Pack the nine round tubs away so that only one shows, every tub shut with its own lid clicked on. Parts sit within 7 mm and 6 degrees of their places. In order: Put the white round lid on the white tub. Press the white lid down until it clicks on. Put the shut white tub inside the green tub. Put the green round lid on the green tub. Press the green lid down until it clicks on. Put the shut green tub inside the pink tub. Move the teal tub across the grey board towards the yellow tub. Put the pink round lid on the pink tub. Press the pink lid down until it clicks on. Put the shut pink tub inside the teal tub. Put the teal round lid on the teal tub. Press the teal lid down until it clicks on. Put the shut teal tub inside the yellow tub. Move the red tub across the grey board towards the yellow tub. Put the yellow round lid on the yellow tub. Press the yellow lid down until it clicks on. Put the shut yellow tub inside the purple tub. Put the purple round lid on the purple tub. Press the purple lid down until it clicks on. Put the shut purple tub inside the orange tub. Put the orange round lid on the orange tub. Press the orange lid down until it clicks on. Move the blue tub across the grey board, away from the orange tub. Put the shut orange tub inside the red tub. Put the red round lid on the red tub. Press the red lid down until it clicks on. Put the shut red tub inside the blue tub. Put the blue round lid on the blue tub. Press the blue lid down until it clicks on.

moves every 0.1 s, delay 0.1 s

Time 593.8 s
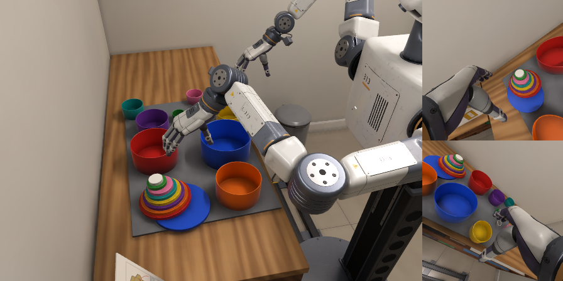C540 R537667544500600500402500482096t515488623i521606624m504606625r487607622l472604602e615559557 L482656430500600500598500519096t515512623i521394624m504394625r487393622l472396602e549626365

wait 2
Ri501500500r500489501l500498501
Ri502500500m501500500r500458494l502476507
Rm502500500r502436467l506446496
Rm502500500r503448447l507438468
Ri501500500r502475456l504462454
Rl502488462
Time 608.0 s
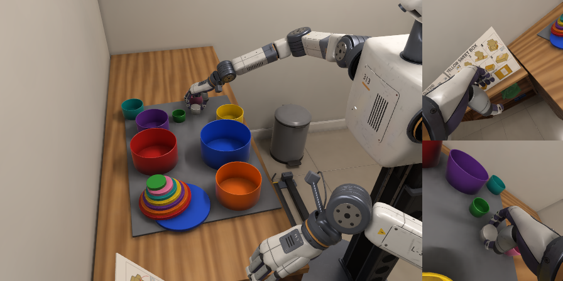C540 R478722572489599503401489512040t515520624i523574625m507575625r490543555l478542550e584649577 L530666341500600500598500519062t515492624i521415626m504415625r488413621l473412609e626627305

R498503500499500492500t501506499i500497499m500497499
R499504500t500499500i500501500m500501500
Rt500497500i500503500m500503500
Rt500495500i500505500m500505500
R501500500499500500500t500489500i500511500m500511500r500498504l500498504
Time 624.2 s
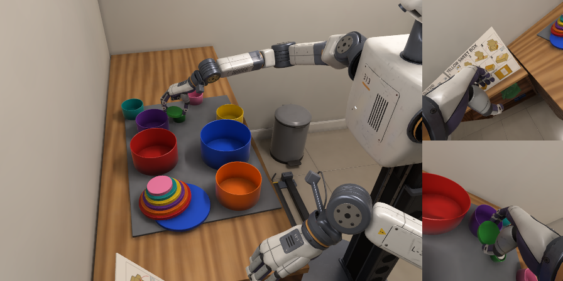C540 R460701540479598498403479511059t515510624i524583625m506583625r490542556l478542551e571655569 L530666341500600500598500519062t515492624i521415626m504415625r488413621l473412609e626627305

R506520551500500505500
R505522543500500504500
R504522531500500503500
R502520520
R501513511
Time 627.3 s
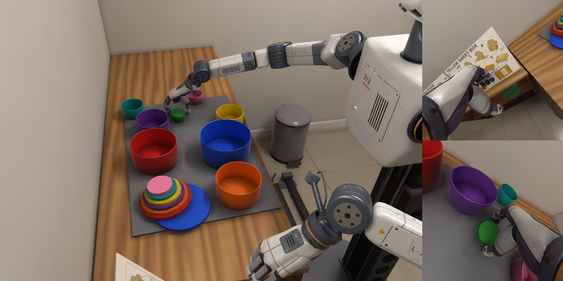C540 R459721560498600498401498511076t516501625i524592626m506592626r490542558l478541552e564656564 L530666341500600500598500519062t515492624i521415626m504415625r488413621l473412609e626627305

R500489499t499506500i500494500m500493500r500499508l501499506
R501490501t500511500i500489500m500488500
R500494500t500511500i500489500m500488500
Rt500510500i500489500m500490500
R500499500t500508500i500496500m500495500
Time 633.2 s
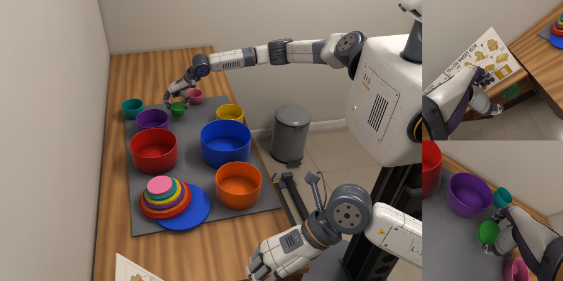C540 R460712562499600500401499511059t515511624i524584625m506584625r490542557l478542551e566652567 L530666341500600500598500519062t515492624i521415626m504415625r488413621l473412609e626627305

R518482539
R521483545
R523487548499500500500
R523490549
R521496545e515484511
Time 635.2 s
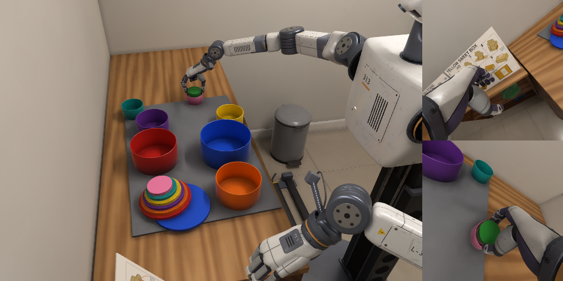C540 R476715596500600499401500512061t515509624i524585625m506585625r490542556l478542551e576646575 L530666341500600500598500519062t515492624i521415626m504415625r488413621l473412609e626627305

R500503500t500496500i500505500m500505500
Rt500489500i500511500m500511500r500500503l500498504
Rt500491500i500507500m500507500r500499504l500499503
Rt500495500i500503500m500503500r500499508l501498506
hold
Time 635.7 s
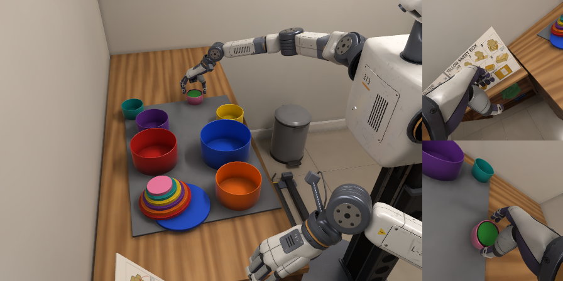C540 R476716596500600499401500512080t515499624i524595626m507595625r490541561l478540554e576647575 L530666341500600500598500519062t515492624i521415626m504415625r488413621l473412609e626627305

Rl500500503
R500495500r500500502l500500502
R500488500l500500502
R500477500r500500501
R500467500
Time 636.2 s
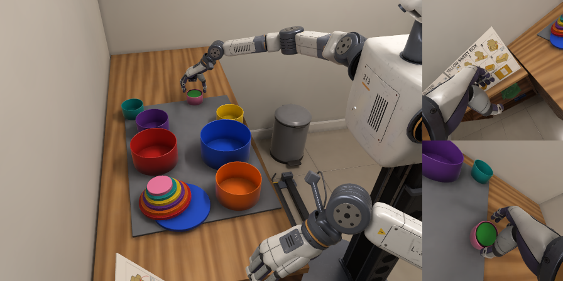C540 R476712596500600499401500511079t515500624i524594626m507594626r490540565l478539559e577645576 L530666341500600500598500519062t515492624i521415626m504415625r488413621l473412609e626627305

R500461500
R500461500
R500466500
R500472500
R500481500
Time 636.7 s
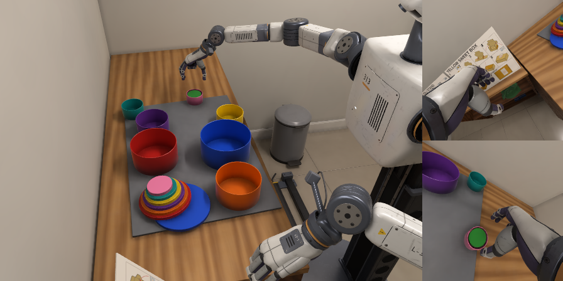C540 R476696596500600499401500512079t515500624i524594626m507594626r490540566l478540559e580637578 L530666341500600500598500519062t515492624i521415626m504415625r488413621l473412609e626627305

R500491500
hold
hold
hold
B500497501
B500490506
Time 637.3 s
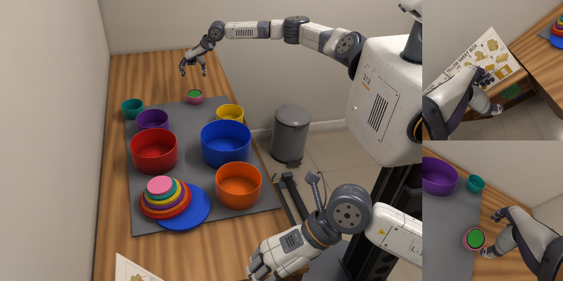C540 R476693596500600499401500511079t515500624i524594626m507594626r490540566l478540559e580636579 L530666341500600500598500519062t515492624i521415626m504415625r488413621l473412609e626627305

B500478512
B500466519
R499503504499500500500 B499455525
R499503504 B498446530
B497439533
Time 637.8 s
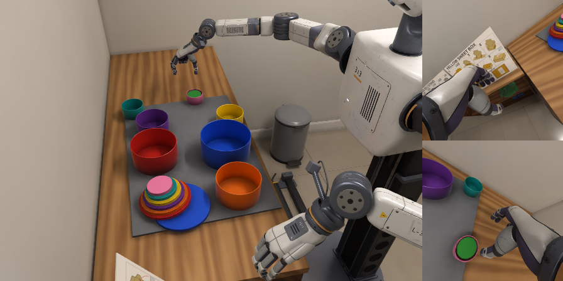C540 R462693602500600499400500504079t515500624i524594626m507594626r490540566l478540559e567637592 L534666352500600500597500526062t515492624i521415626m504415625r488413621l473412609e633627322

B496435536
B494432538
B492432538
B490434537
B488438535
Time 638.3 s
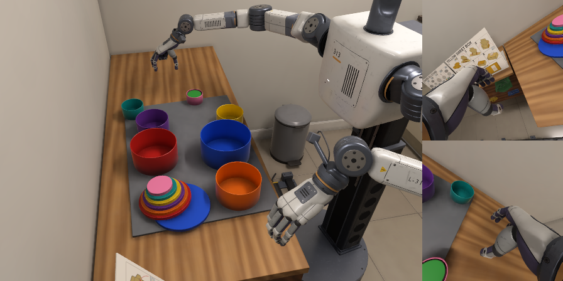C540 R438693613500600499400500491079t515500624i524594626m507594626r490540566l478540559e544637617 L544666374500600500592500538062t515492624i521415626m504415625r488413621l473412609e645627358

B488445531
B490453526
B491463521
B492475515
B496486509
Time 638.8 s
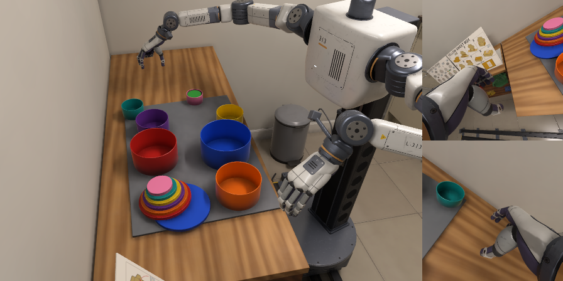C540 R425694619500600498402500482079t515500624i524594626m507594626r490540566l478540559e530637632 L551665391500600500589500546062t515492624i521415626m504415625r488413621l473412609e654627383

hold
hold
hold
hold
hold
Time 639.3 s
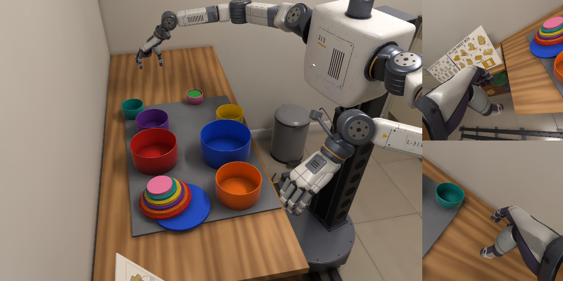C540 R424693618500600499402500481079t515500624i524594626m507594626r490540566l478540559e529637632 L552666390500600500588500547062t515492624i521415626m504415625r488413621l473412609e654627384

R499492498
R496485491t500497500i500503500m500503500
R491487476
R486499462t500495500i500505500m500505500
R482511452t500497500
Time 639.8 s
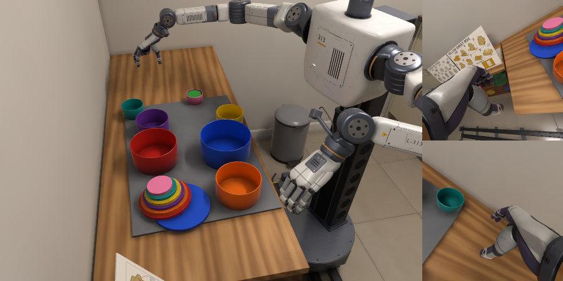C540 R422690611500600499402500481086t515496624i524598626m507597626r490540566l478540559e526638629 L552666391500600500588500547062t515492624i521415626m504415625r488413621l473412609e654627384

R480518449t500496500i500504500m500505500
R480521447501500501500t500497500
R481522447t500496499i500504499m500505499
R481521448
R482521451t500497499i500503499m500504500
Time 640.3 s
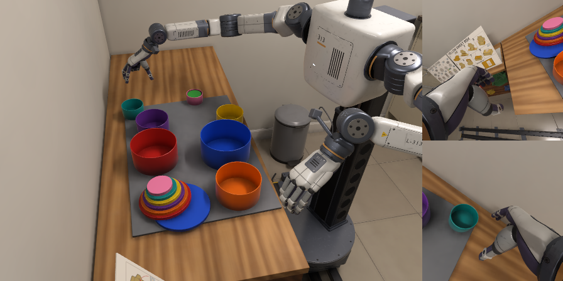C540 R413699586499600499402499481096t515491624i524603625m507604625r490540566l478540559e516649614 L552666391500600500588500547062t515492624i521415626m504415625r488413621l473412609e654627384

R484521459
R487521466t500498499i500502499
R491518477i500501500
R495515485
R498509494
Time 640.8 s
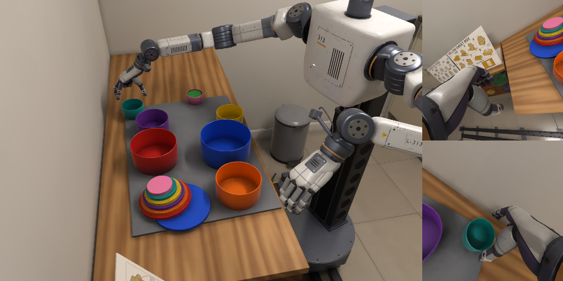C540 R407708571499600500402499481096t515488623i524606624m507606625r490540566l478540559e510654601 L551666391500600500588500547062t515492624i521415626m504415625r488413621l473412609e654627384

hold
hold
hold
hold
R500509499
R500518498
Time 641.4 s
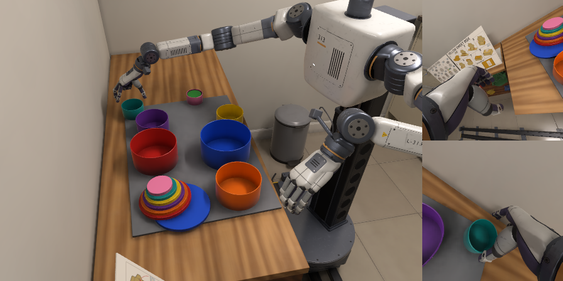C540 R407709571499600499402499482096t515488623i524606624m507606625r490540566l478540559e510655600 L552666391500600500588500547062t515492624i521415626m504415625r488413621l473412609e654627384

R500521498501500500500
R500516499t500500501
R500511500
R501509500t500511502i500495501m500495500
R500506500
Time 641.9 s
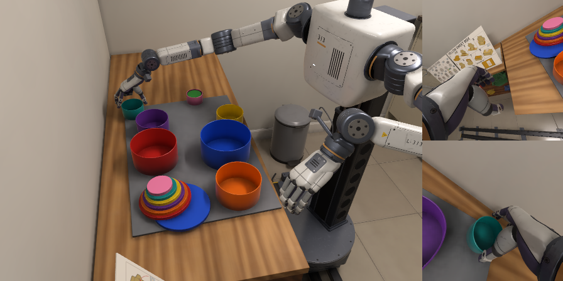C540 R407717570499600500402499481096t515490623i524604625m507605625r490540566l478540559e510657598 L552666391500600500588500547062t515492624i521415626m504415625r488413621l473412609e654627384

R500504500i500494501m500495500
Rt500500501i500499500m500495500
Rt500507501i499497501m500498500
Rt501518502i499493502m500494501r500500498l501500498
Rt501528502i499488503m500490501r500500497
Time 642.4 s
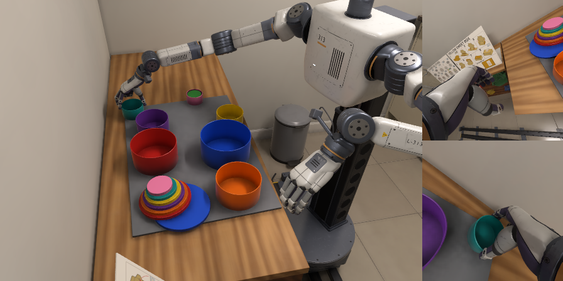C540 R407718570499600500402499481092t515495624i524601625m507602625r490540565l479539559e510658597 L552666391500600500588500547062t515492624i521415626m504415625r488413621l473412609e654627384

Rt501527501i499486502m500488500l501500497
R499500501m500488500r500500497
R499497500r500500497l500500498
R500492500l500500498
R500488500r500500497l500500498
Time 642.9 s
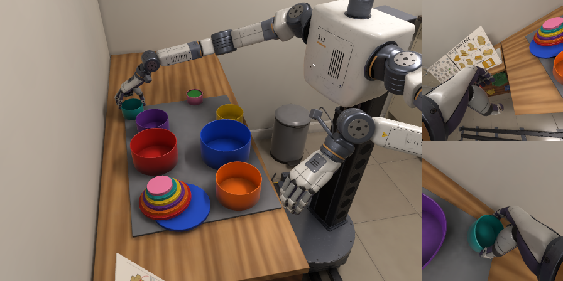C540 R407717570499600500402499482090t515496624i524601625m506601625r490540561l479540555e510657598 L551666391500600500588500547062t515492624i521415626m504415625r488413621l473412609e654627384

R500485500
R500486500r500501497l500501498
R500488500
R500493500
Rr499501498l500501498
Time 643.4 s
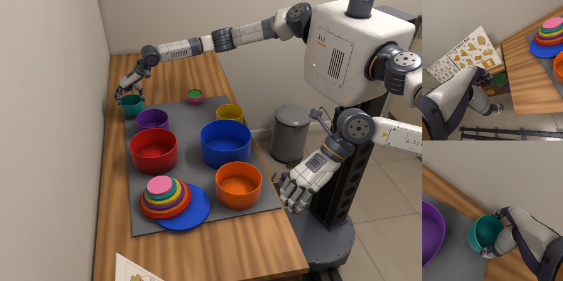C540 R407711570499600500402499481090t515496624i524601625m506601625r490541558l479541553e510655600 L551666391500600500588500547062t515492624i521415626m504415625r488413621l473412609e654627384

hold
hold
Rm500488501r500502499
hold
R500500499
hold
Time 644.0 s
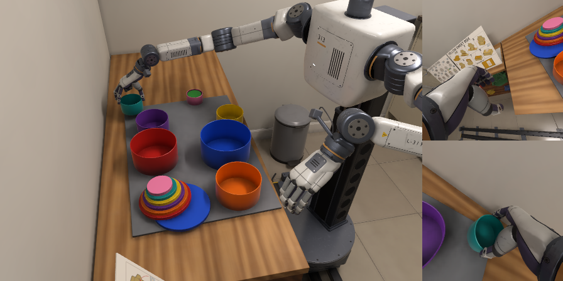C540 R407711570499600500402499482090t515497624i524601625m506601625r490543556l478541551e510655600 L551666391500600500588500547062t515492624i521415626m504415625r488413621l473412609e654627384

hold
hold
R504493499e502495508
R509485497
R517475494
R523470492
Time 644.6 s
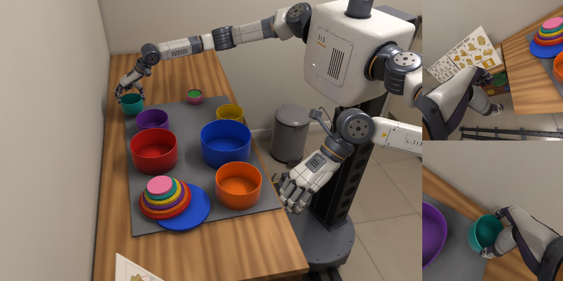C540 R409707569499600500402499482090t515497624i524601625m506601625r490543556l478541551e511653604 L551666391500600500588500547062t515492624i521415626m504415625r488413621l473412609e654627384

R532466489
R539467486
R548476482500500500500
R553487480
R556496479500499500500
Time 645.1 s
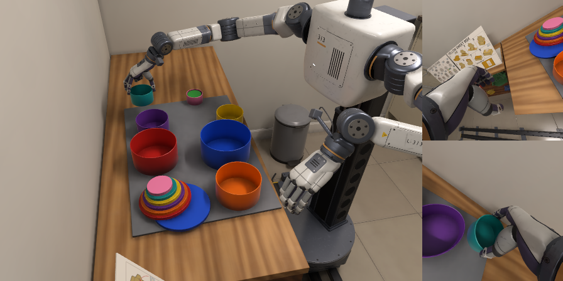C540 R426694563498600501402498482090t515497624i524601625m506601625r490543556l478541551e519648619 L551666391500600500588500547062t515492624i521415626m504415625r488413621l473412609e654627384

R557499479
R557500479
R556501479
R555506479501500499500t500525501
R553513480e507496508
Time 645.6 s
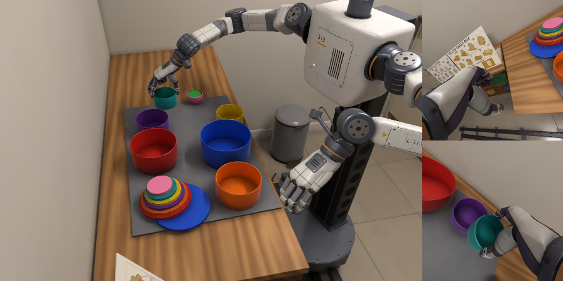C540 R453693554497600501402498481090t515497624i524601625m506601625r490543556l478541551e526644628 L552666391500600500588500547062t515492624i521415626m504415625r488413621l473412609e654627384

R547525482
R539535486500500500500
R530540489
R523538491
R516532494
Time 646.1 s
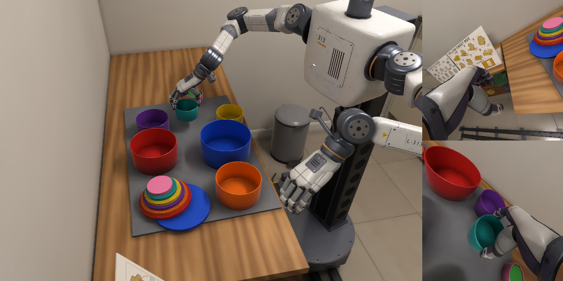C540 R473707547497600502402498481089t514497624i524601625m506601625r490543556l478541551e528649628 L552666391500600500588500547062t515492624i521415626m504415625r488413621l473412609e654627384

R511528496t500518501i500490502m500491500
R506521498t500506501i500497501m500497500
R502515499t500499500i500501500m500501500
R500508500t500497500i500502500m500503500
Rt500496500i500503500m500504501
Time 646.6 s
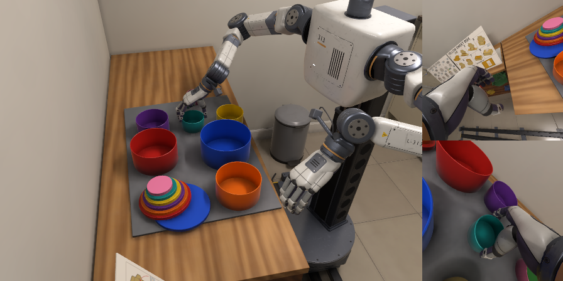C540 R476718545498600502402498481093t514494624i524602625m506602625r490543556l478541551e529653627 L551666391500600500588500547062t515492624i521415626m504415625r488413621l473412609e654627384

R500500500t501494499i499504499m500504500r500498504l500500503
R500498500t501495499m500502500l500499503
R500494500t501497499i500501499r500498507l501498506
R500488500r500500504l500499503
R500483500r500500502
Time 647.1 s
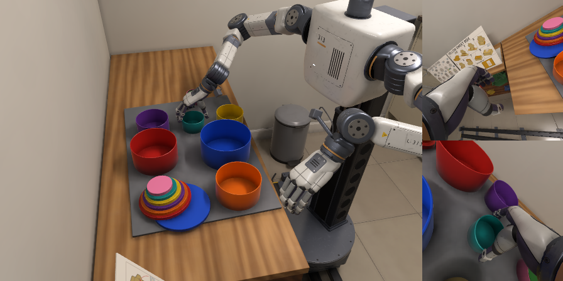C540 R476717545498600502402498481096t515488623i523606624m506606626r490541560l478540554e529653627 L551666391500600500588500547062t515492624i521415626m504415625r488413621l473412609e654627384

R500480500r500500502l500500502
R499485500i500500501
Rr500500502
R500499500r500500502l501500502
hold
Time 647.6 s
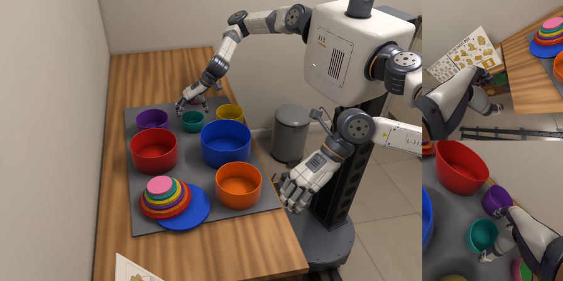C540 R476711545498600502402498481096t515487623i524606624m506606626r490541564l478540558e529650628 L552666391500600500588500547062t515492624i521415626m504415625r488413621l473412609e654627384

hold
Rr500499501
Rl500499500
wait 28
R499490497
R498481491500499500500
R494475477500498499500
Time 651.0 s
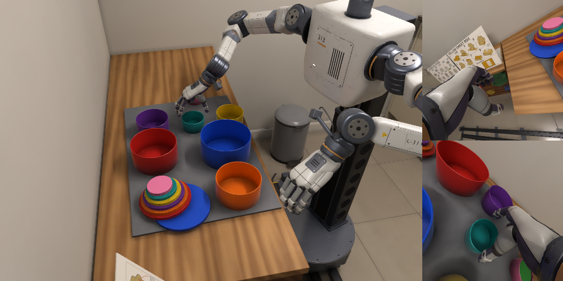C540 R476707544497600502402498481096t515487623i524606624m506606626r490540566l479539559e528650627 L551666391500600500588500547062t515492624i521415626m504415625r488413621l473412609e654627384

R491477462499497499500
R487481449499496498500e474526458
R485487443499495498500e472526450
R484491440499495498500e472523445
R485494440499495499500e475519443
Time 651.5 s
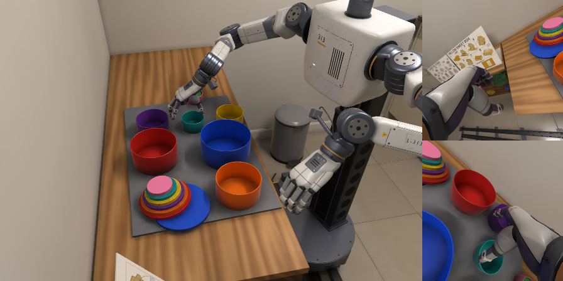C540 R471699521501600500403501474096t515487623i524606624m506606626r490540566l479539559e517661608 L551666391500600500588500547062t515492624i521415626m504415625r488413621l473412609e654627384

R486495440498495499500
R486497440498495499500t500501500
R485499439498495498500
R485500439499495498500
R485500439499495499500
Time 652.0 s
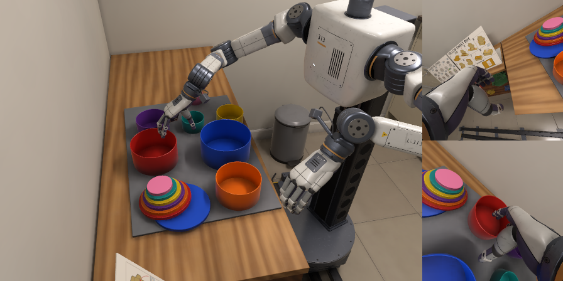C540 R464698492504600498406503466096t515488623i524606624m506606626r490540566l479539559e509666580 L551666391500600500588500547062t515492624i521415626m504415625r488413621l473412609e654627384

R485499439499495499500
R485499439498495499500
R485500440498495499500
R485502441498495499500e499485443
R485502442498495499500e501481443
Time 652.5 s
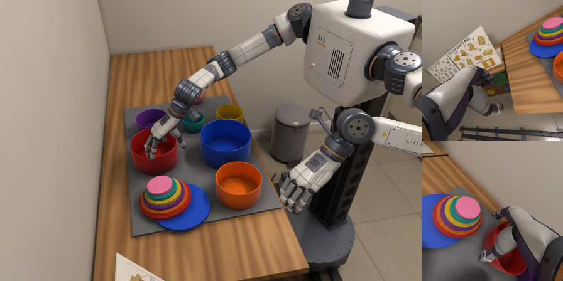C540 R457698464507600497409505458096t515488623i524606624m506606626r490540566l479539559e506662552 L551666391500600500588500547062t515492624i521415626m504415625r488413621l473412609e654627384

R487504449498496499500
R489506457499496499500
R492510469
R494511480499499500500
R497509491
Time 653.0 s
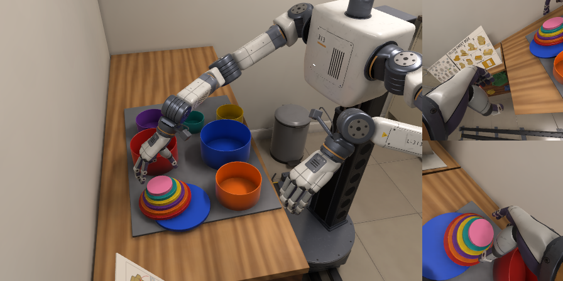C540 R453701445509600496412506453096t515488623i524606624m506606626r490540566l479539559e510655531 L552666391500600500588500547062t515492624i521415626m504415625r488413621l473412609e654627384

hold
hold
hold
hold
hold
R500507499500499500500t500502501i500497501m500497500
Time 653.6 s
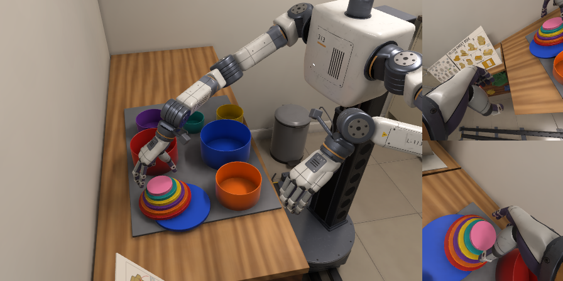C540 R453702444509600496412506453096t515488623i524606624m506606626r490540566l479539559e510655531 L552666391500600500588500547062t515492624i521415626m504415625r488413621l473412609e654627384

R501514499t500503501i500496501m500496499
R502517499m500496500
R502514499t500504501i500496500m500496500
R501511499t500507502i500497501m500498501
R501508499t500507501i500495500m500495500
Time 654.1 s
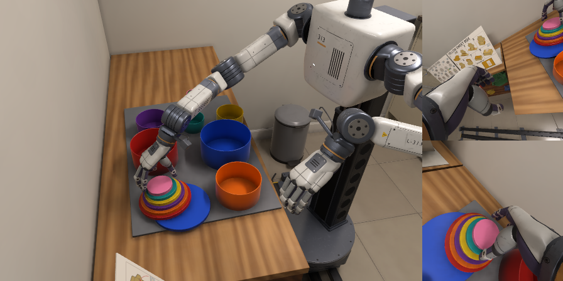C540 R453708444509600496412506453093t515492624i524600625m506601625r490540566l479539559e512657530 L551666391500600500588500547062t515492624i521415626m504415625r488413621l473412609e654627384

R500506500t500505500i500495500m500495500
R500504500i500497499
Rt500502500i500496500m500495500
R500501500t500504500i500495500m500495500
Rt500499500i500498500m500495500
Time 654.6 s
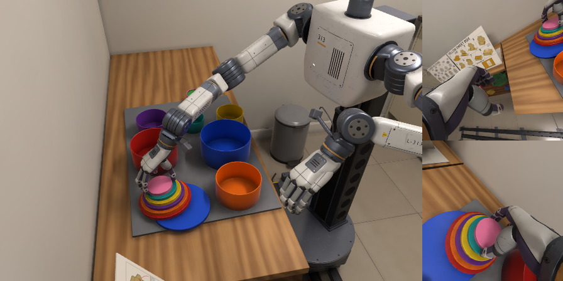C540 R453710443509600496412506453081t515498625i524594625m506594625r490540566l479539559e512658529 L552666391500600500588500547062t515492624i521415626m504415625r488413621l473412609e654627384

Rt500508501i500497501m500497500r500500499
Rt501518501i499493501m500494500r500500497l501501498
R500499500t501527500i499489501m500491499
R500496500m500490499r500500497l501500497
R500492500i499488500m500488499r500500497l500500497
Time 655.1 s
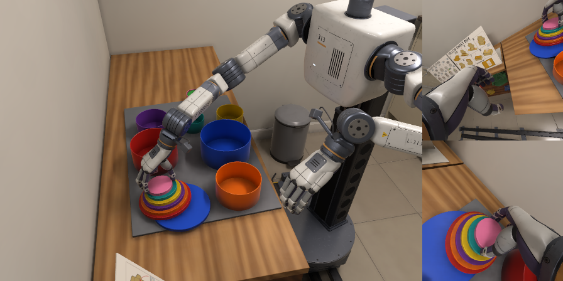C540 R453710443509600496412506453078t515501625i524593626m506594625r490540563l479539557e512658529 L552666391500600500588500547062t515492624i521415626m504415625r488413621l473412609e654627384

R500488500r500500497
R500486500r500500497l500500498
R500486500r500500497l500501498
R500488500
R500493500r500501498l500501498
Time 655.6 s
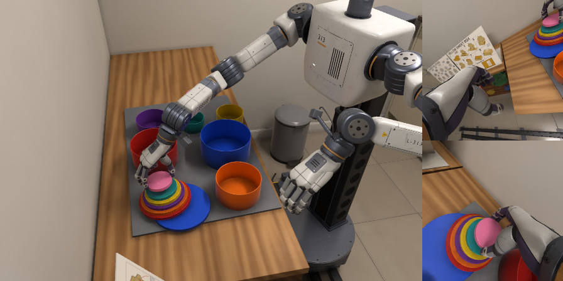C540 R453704444509600496412506453078t515501625i524593625m506594625r490540559l479540553e511656530 L552666391500600500588500547062t515492624i521415626m504415625r488413621l473412609e654627384

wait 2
R500500500r499501498l500501499
hold
R501498504
R502494513500500501500r500502499l500501499
R504490527
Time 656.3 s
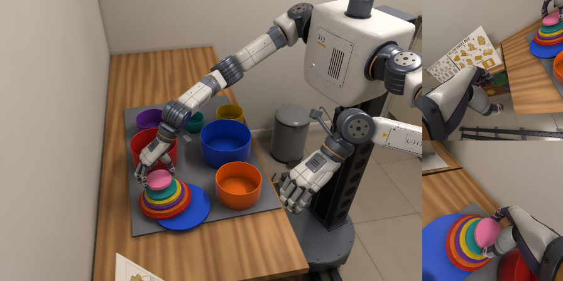C540 R454703444509600496412506453078t515501625i524593625m506594625r490541556l478542551e510657533 L552666391500600500588500547062t515492624i521415626m504415625r488413621l473412609e654627384

R506488541499500502500
R509489552499500503500e490515562
R510492559499500503500e493514567
R511495562499500503500e497511568
R511498562499500503500
